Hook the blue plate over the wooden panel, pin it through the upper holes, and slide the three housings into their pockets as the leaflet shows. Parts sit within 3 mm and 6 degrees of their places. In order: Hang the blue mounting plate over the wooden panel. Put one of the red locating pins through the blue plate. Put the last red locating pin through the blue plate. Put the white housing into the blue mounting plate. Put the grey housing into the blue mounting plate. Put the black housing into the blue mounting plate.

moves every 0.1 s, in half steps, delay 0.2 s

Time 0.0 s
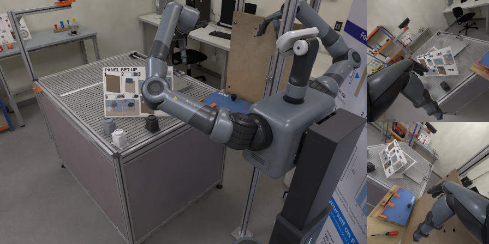C535 R608612592501600500439501579096t517487622i529606624m506607625r482607621e684622541 L496619543500600499560499420096t517513622i529394624m506393625r482393621e480613451

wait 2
Lr501511502
Lr504542495
Lr505563468
Lr504553450
Lr501526456
hold
Lr500501493
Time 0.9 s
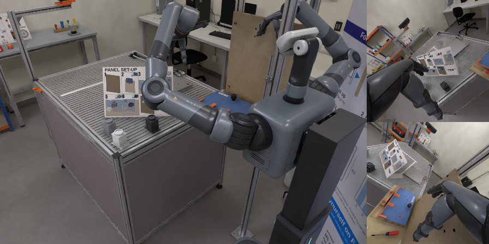C535 R608612592501600500439501579096t517487622i529606624m506607625r482607621e684622541 L496619543500600499560499420096t517513622i529394624m506393625r487459584e480613451

Lr500499494
R502500499500498500500 L504506500500500496500t500494502i499506501m500506500
R505500496501494502500 L510516503502498489500t500489502i499511501m500512500r500499497
R509500495501492504500 L517528504503496480500t500488502i499511501m500512500
R510502494500490506500 L524536506504496471500t500488500i499512500m500512500
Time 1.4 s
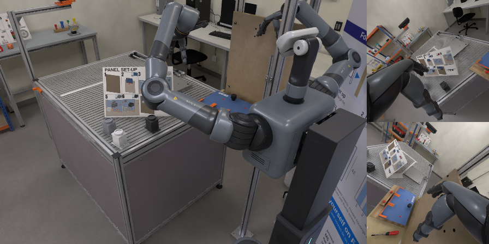C535 R609612592500600500438500578096t517487622i529606624m506607625r482607621e684624541 L497619543502600500560498420096t517510623i529398625m506396625r487460567e480614451

R512502491500488506500 L526542505504494466500t500490500i499512500m500512500
R515502490500488506500 L527542504505492464500t500491499m500510500
R523502482501486508500 L530538501505490462500t500496500m500505500
R530504473502484512500e501558502 L530534499502490461500t500496500m500502500e494526496
R536508465503482514500e511558489 L529532497500490461500t500494500i500504500m500504500r500500499e493542492
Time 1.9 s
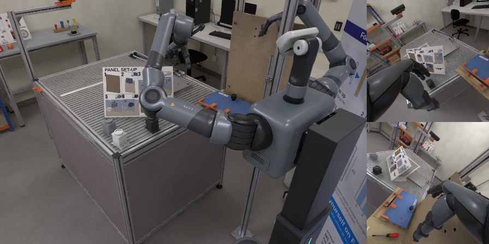C535 R612612590494600500430496572096t517487622i529606623m506607625r482607621e683635544 L504629544530595505563484424061t517493624i527416625m506415625r487460567e477624450

R542514458503484514500e520554475 L526528496501490463500t500498500i500501500m500501500r500499500e496550495
R543518451502486512500e526554467 L525526497501488463500t500496500i500502500m500503500r500500499
R542522447502486510500e526550462 L524522495498488462500t500501500i500498500m500499500r500500501
R539530446500488506500e528548455 L522520496498488462500
R534540450498490505500e529546448 L519518495496488463500
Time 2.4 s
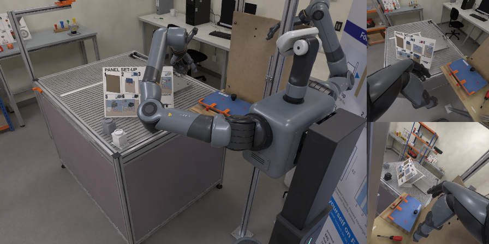C535 R622616579481598502422484560096t517487622i529606623m506607625r482607621e688651537 L512637544561579510561462430054t517488624i527418625m506418625r487460566e476636447

R531550458496490501500e530540444 L519516495496486463500
R529556463496490500500e531534437 L519514493495486464500t500501500
R527558470495492498500e530528433 L515510494495486464500
R527560475494492496500e529522431 L512510493495486464500
R526562479492492497500e520524436 L512508493493486464500
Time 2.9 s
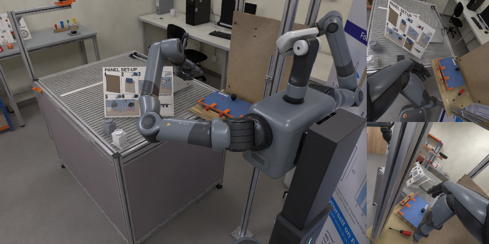C535 R630628568478598499417482553096t517487622i529606623m506607625r482607621e696662521 L519640543582554516552440439056t517490624i527417625m506417625r487460567e476646444

R527566481492492497500e513526444 L510508492493488464500
R527568485492492495500e514518441 L506504493493486464500
R525568488492492495500e511516444 L506506493491486465500
R525566486492492497500e510510443 L503502492491486465500
R527566485492492497500e511504440 L501504491489486466500
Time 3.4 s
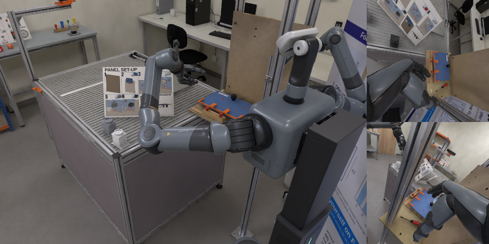C535 R638646562482598491413488548096t517487622i529606623m506607625r482607621e700668505 L522640541593526526536421450057t517490624i527416625m506417625r487460567e477655439

R527566485492492497500e505506447 L501502491489486466500
R527566485490492497500 L499502492489488466500
R524568484490494497500 L497502493489488466500
R524566484493494498500 L495502493489486466500
R523564481493494498500 L493500492488486464500
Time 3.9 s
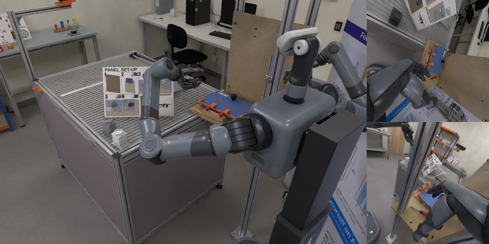C535 R645664558485597482410494542096t517487622i529606623m506607625r482607621e701672491 L522640539593499536514409462057t517490624i527416625m506417625r487460567e478663434

R522562479493494498500 L490500491486488465500
R520560479493494498500 L490502491487488466500
R518558480493496498500 L488502492487488466500
R516552481493496498500 L486502492487488466500
R512542482496496500500 L484502491484488465500
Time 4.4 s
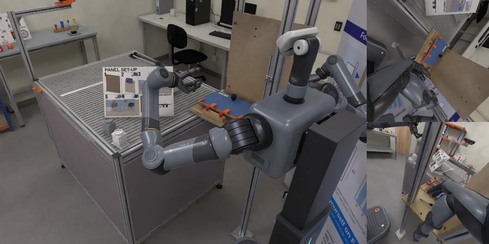C535 R651681553487596475407497537096t517487622i529606623m506607625r482607621e698676481 L519639538584476549488404473057t517490624i527416625m506417625r487460567e481670429

R509534486497498499500 L484502491485490467500
R508530488497498499500 L486504491486490469500
R506526489497498499500 L487504494490492474500
R505520492497498499500 L490502495493494481500
R504512494 L495502498496496491500
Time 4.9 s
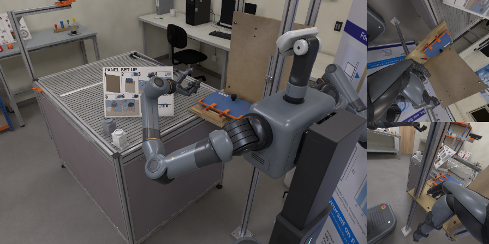C535 R654691549488595471406499535096t517487622i529606623m506607625r482607621e696678475 L515640536568460561461409484057t517490624i527416625m506417625r487460567e484675423

hold
L500500500
hold
hold
R501506497 L497500499498500494500
R502516495498500501500 L494502496496498489500
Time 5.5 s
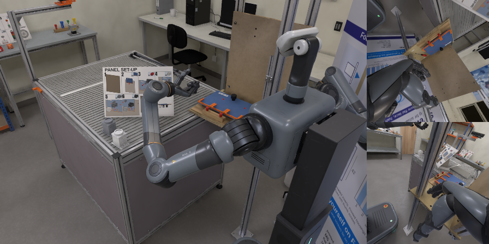C535 R654693547488595470406499535096t517487622i529606623m506607625r482607621e696678474 L513640536564457564456411485057t517490624i527416625m506417625r487460567e484676422

R503522490 L489504494493494481500
R504526488497500499500 L485504489489492476500
R505532485497498499500 L480504486487492471500
R504538481497498499500 L478504487488492468500
R505544479497498497500 L478506487487492466500
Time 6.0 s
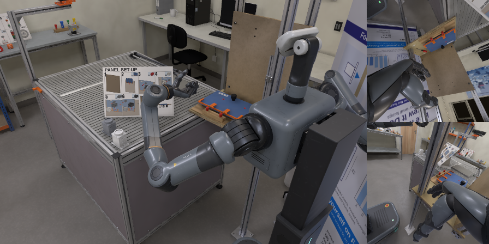C535 R655700545488594468406500534096t517487622i529606623m506607625r482607621e695679470 L510640534552452571441420489057t517490624i527416625m506417625r487460567e486679418

R503548475497498497500 L478508487484492465500
R503550473497498497500 L475510486484492465500
R500552472497496497500 L475510486487492466500
R499554470498496494500 L475510486487492466500
R499554470498496494500 L475510486487492466500
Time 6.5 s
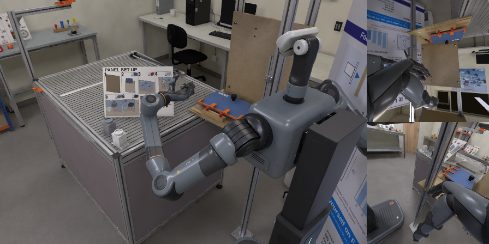C535 R656713538491593465405503532096t517487622i529606623m506607625r482607621e692679463 L503642531531449580420441494057t517490624i527416625m506417625r487460567e490683412

R497554469498496494500 L475512484485492467500
R495554470498496494500 L475514484485492467500
R493554471498496494500 L475514484486494465500
R488554470499496496500 L475516484486494465500
R487552471499496496500 L475518484487494466500
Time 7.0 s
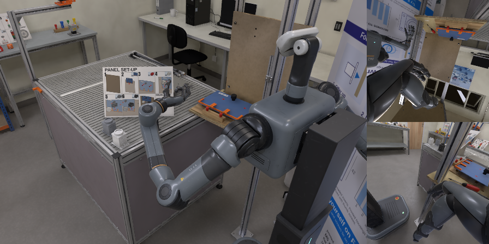C535 R655727530497593463404509528096t517487622i529606623m506607625r482607621e689679456 L495646527509454589405468494057t517490624i527416625m506417625r487460567e495686405

R485552472500498494500 L475518484487494466500
R483554472500498496500 L474518482486494465500
R478552472500496496500 L474518482486494465500
R477550473 L476520481487494466500
R475550473500498496500 L476520481487494466500
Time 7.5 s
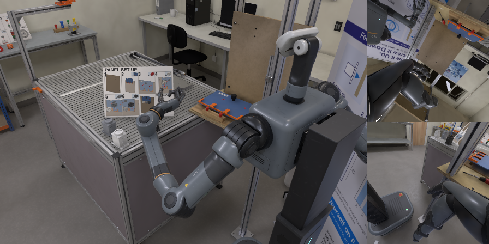C535 R651742522502592462404513525096t517487622i529606623m506607625r482607621e685679452 L487651522492466594400499491057t517490624i527416625m506417625r487460567e499688398

R473550474502498495500 L475522480489494466500
R468548474503498497500 L477522479489494466500
R466546472503498497500 L478524481488494464500
R466544472503496497500 L478524481488494464500
R464544473503496497500 L477524479489494466500
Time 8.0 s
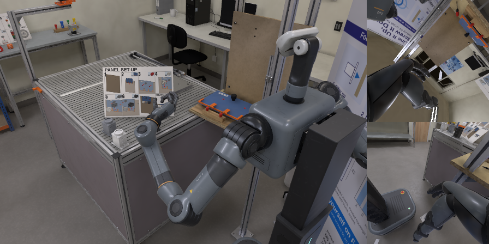C535 R643755515506593463404516524096t517487622i529606623m506607625r482607621e682680448 L480657517478483596406530484057t517490624i527416625m506417625r487460567e504688391

R461542472506498498500 L479526478489494466500
R459538473507498497500e491498487 L481526477489496466500
R455532472507496497500e502494493 L480526476489496466500
R453528473508496499500e500494494 L480528476490494463500
R451526472510498498500e496494489 L481528477490494463500
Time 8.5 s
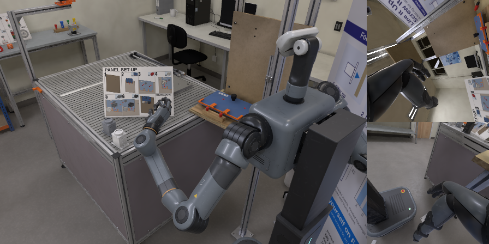C535 R632766508510594468404517522096t517487622i529606623m506607625r482607621e679681445 L474665511472502596421556476057t517490624i527416625m506417625r487460567e509688385

R448518475511498500500e504492494 L482528477491494465500
R443508479513498501500e498494490 L484528474491494465500
R442500482514498503500e496494491 L485530473491494465500
R440496483515498505500e499494492 L486530475491494465500
R442494484515498505500e494496490 L486530475491494465500
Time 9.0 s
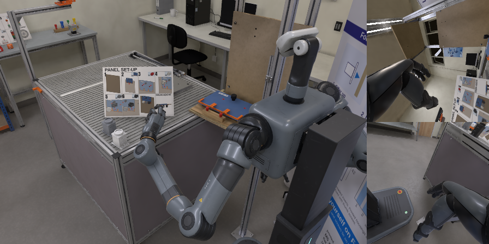C535 R618769502510597478404514522096t517487622i529606623m506607625r482607621e678679443 L469673505470520593445576466057t517490624i527416625m506417625r487460567e514686378

R443488486513500506500e497496493 L488530475493494464500
R444484487513500506500e495496493 L487530473493494464500
R449484490513500506500e493496494 L489530472492492462500
R453486490511500506500e497498497 L491530471493492464500
R456486491511498506500e503500503 L493532471493492464500
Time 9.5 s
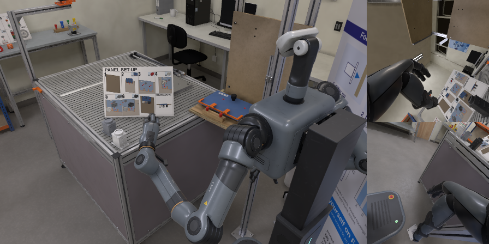C535 R602766499505599490403507523096t517487622i529606623m506607625r482607621e677678441 L466682497475537590476587457057t517490624i527416625m506417625r487460567e518684372

R463488493510498505500e504502505 L494530472493494466500
R472492494508498503500e501502504 L494528474494494468500
R478494493506498504500e497502499 L494524479494494474500
R480494493e493500494 L497516486497496482500
R485496495503500501500e493500494 L499508492498498490500
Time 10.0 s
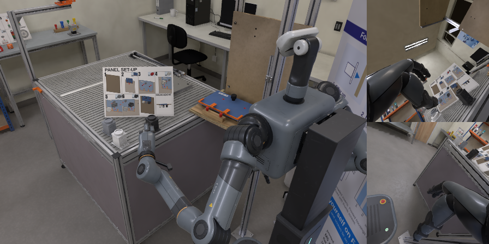C535 R593763497501600498402501522096t517487622i529606623m506607625r482607621e677679441 L465690490483548586505587452057t517490624i527416625m506417625r487460567e522680367

R493498498503500501500e497500497
hold
L501500502500500500500
hold
R502498499 L500496500
R500488500e500486500 L500486500e502486499
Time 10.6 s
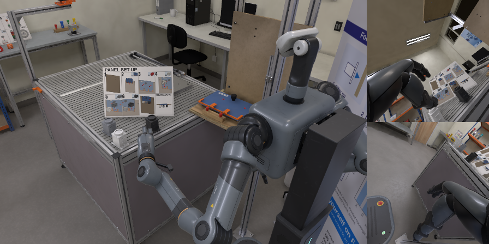C535 R591763496500600500402500522096t517487622i529606623m506607625r482607621e676679440 L464691489484550585509587451057t517490624i527416625m506417625r487460567e523680366

R500472500e498472501 L500472500e502470499
R501460502e498460501 L502460499e502460499
R501452502e502456499 L502452499e499454498
R500448500e501454497 L500448500e499452498
R500450500e501454497 L500450500e499454498
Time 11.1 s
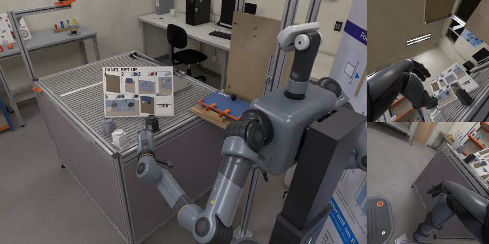C535 R591756496500600500402500522096t517487622i529606623m506607625r482607621e676671440 L465684489484550585509587451057t517490624i527416625m506417625r487460567e523672366

R500454500e500458500 L500456500e500456500
R500458500e500458500 L500458500e500458500
R500460500e500458500 L500460500e500458500
R500460500e500460500 L500460500e500460500
R500462500e500462500 L500462500e500462500
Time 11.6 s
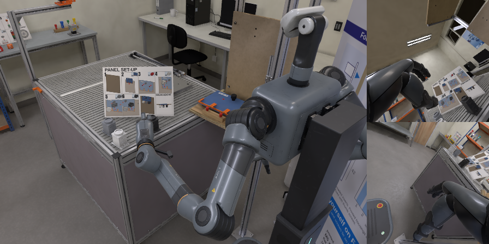C535 R591743496500600500402500522096t517487622i529606623m506607625r482607621e676659440 L465672489484550585509587451057t517490624i527416625m506417625r487460567e522660366

R500464500e500462500 L500462500e501462502
R500460500e501460502 L500460500e501460502
R500456500e500458500 L500458500e500458500
R500460500e500460500 L500462500e500460500
R500472500e497466503 L500472500e503464503
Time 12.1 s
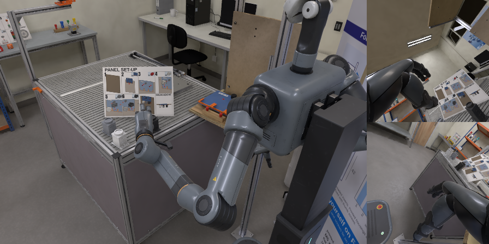C535 R591732496500600500402500522096t517487622i529606623m506607625r482607621e676648440 L464661489484550585509587451057t517490624i527416625m506417625r487460567e522649366

Re497480503 L500486500e503478503
R500496500
hold
R500498500
hold
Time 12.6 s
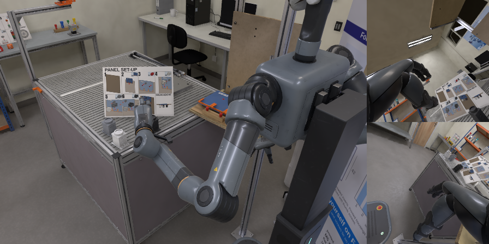C535 R591727496500600500402500522096t517487622i529606623m506607625r482607621e676643440 L464656489484550585509587451057t517490624i527416625m506417625r487460567e523644366

hold
B500500504
B500500514
B500500529
B500500543
B500500554
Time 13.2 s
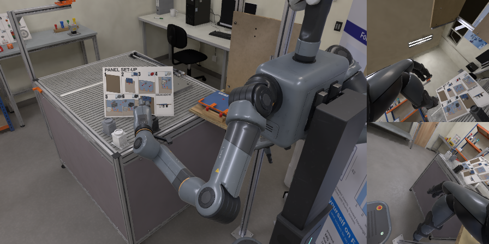C535 R589727496500600500402500518096t517487622i529606623m506607625r482607621e676643443 L463656484481550585511587451057t517490624i527416625m506417625r487460567e526644363

L500498496 B500500562
B500500569
L499500498 B500500574
L500500500500498500500 B500500577
B500500578
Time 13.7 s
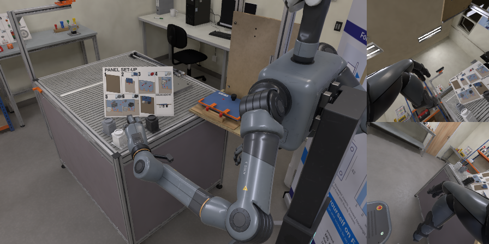C535 R577727491500600500400500495096t517487622i529606623m506607625r482607621e673643460 L457656450462550578522587455057t517490624i527416625m506417625r487460567e546644347

B500500575
B500500570
B500500563
B500500554
B500500542
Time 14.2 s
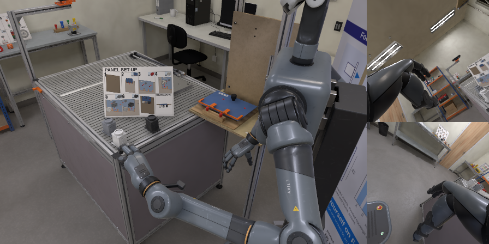C535 R564727483500600500405500468096t517487622i529606623m506607625r482607621e665643478 L459656411442550565533587463057t517490624i527416625m506417625r487460567e573644336

L499500503 B500500529
B500500516
L498500505500502500500 B503500505
B511500500
B523500499
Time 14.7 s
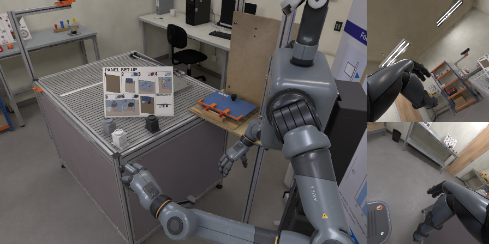C535 R560727479500600500409500459096t517487622i529606623m506607625r482607621e661643485 L463656397436550559537587467057t517490624i527416625m506417625r487460567e583644334

B536500499
B548500500
B556500500
B562500500
B564500500
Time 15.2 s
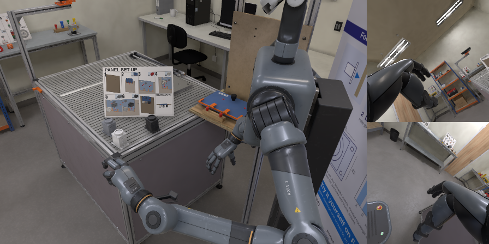C535 R541727484500600500409500459096t517487622i529606623m506607625r482607621e642643490 L443656403437550559536587466057t517490624i527416625m506417625r487460567e563644339

B563500500
B559500500
L504498499 B552500500
B543500500
B532500500
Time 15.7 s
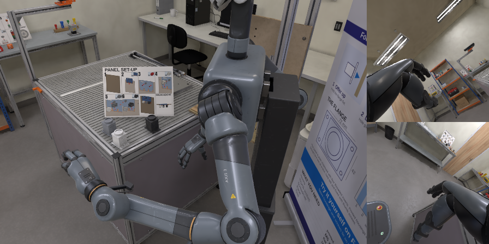C535 R509728494500600500409500459096t517487622i529606623m506607625r482607621e611643499 L411656413437550559537587466057t517490624i527416625m506417625r487460567e532644348

B519500500
hold
B500500496
B499500489
B499500481
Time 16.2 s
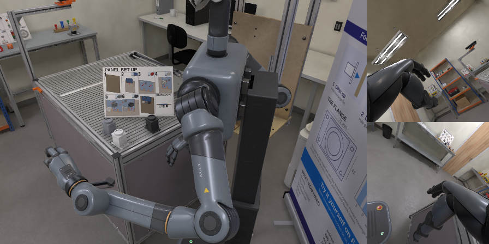C535 R501727496500600500409500460096t517487622i529606623m506607625r482607621e602643501 L403656415437550560537587466057t517490624i527416625m506417625r487460567e523644351

B500500475
L493504505 B500500469
R499500503 B500500463
B500500457
L504496500 B500500453
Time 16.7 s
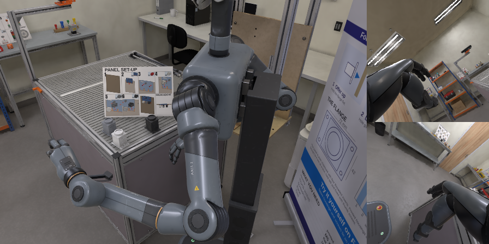C535 R505727500500600500405500469096t517487622i529606623m506607625r482607621e606643495 L399656429443550565533587463057t517490624i527416625m506417625r487460567e513644353

B500500448
B500500442
B500500437
B500500433
L501500502 B500500429
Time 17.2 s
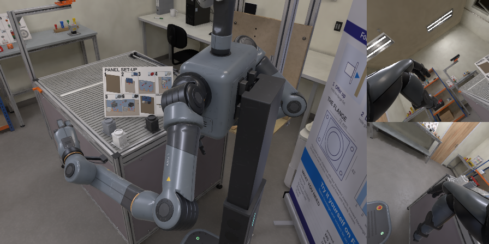C535 R514727507500600500401500488096t517487622i529606623m506607625r482607621e612643482 L397656459457550576525587457057t517490624i527416625m506417625r487460567e492644361

B500500425
B500500422
B500500420
B500500417
B500500415
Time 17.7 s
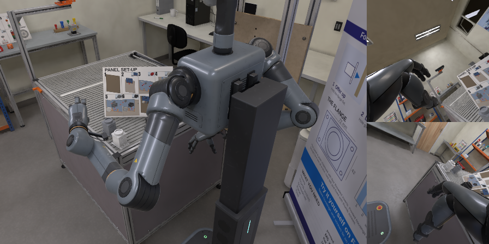C535 R529727513500600500401500516096t517487622i529606623m506607625r482607621e616643462 L403656499480550584512587452057t517490624i527416625m506417625r487460567e467645379

R502500499 B500500414
B500500413
B500500412
B500500412
B500500414
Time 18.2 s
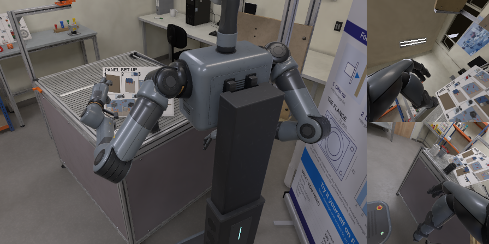C535 R547727514500600500411500547096t517487622i529606623m506607625r482607621e614643438 L422656541507550586496587450057t517490624i527416625m506417625r487460567e446645407

B500500415
B500500416
B500500418
B500500421
B500500424
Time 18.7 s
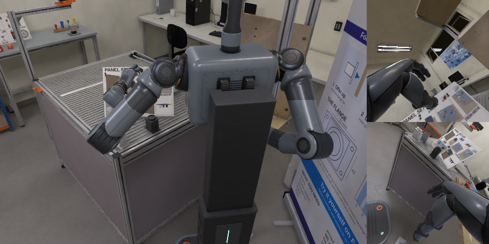C535 R564727510500600500430500572096t517487622i529606623m506607625r482607621e604643417 L454656574534550580481587454057t517490624i527416625m506417625r487460567e435645439

B500500428
B500500431
B500500436
B500500440
B500500446
